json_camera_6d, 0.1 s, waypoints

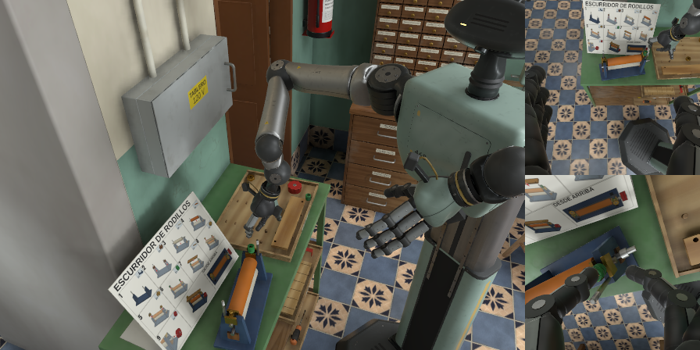R -25 172 1353, -29 78 56, 58 -33 75, 28, tips 0 -24 145, 23 102 129, 0 22 147, -23 102 129. L 223 76 802, -64 35 68, 44 -57 70, 126, tips 0 76 145, 23 -74 147, 0 -74 147, -23 -74 147. Base. Camera 1195, -3 -77 -63
{"right": {"position": [-0.025, 0.172, 1.353], "rotation": [-0.762, -0.541, 0.355, 0.579, -0.325, 0.747], "gripper": 0.028, "thumb": [0.000, -0.024, 0.145], "index": [0.023, 0.102, 0.129], "middle": [0.000, 0.022, 0.147], "ring": [-0.023, 0.102, 0.129]}, "left": {"position": [0.223, 0.076, 0.802], "rotation": [-0.628, -0.748, -0.213, 0.436, -0.565, 0.700], "gripper": 0.126, "thumb": [0.000, 0.076, 0.145], "index": [0.023, -0.074, 0.147], "middle": [0.000, -0.074, 0.147], "ring": [-0.023, -0.074, 0.147]}, "base": [0.000, 0.000, 0.000]}

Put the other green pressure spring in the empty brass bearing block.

{"right": {"position": [0.005, 0.135, 1.413], "rotation": [-0.118, -0.627, 0.770, 0.895, 0.269, 0.357], "gripper": 0.028, "thumb": [0.000, -0.024, 0.145], "index": [0.023, 0.102, 0.129], "middle": [0.000, 0.021, 0.146], "ring": [-0.023, 0.102, 0.129]}, "left": {"position": [0.223, 0.077, 0.802], "rotation": [-0.628, -0.749, -0.214, 0.435, -0.565, 0.701], "gripper": 0.126, "thumb": [0.000, 0.076, 0.145], "index": [0.023, -0.074, 0.147], "middle": [0.000, -0.074, 0.147], "ring": [-0.023, -0.074, 0.147]}, "base": [0.000, 0.000, 0.000]}
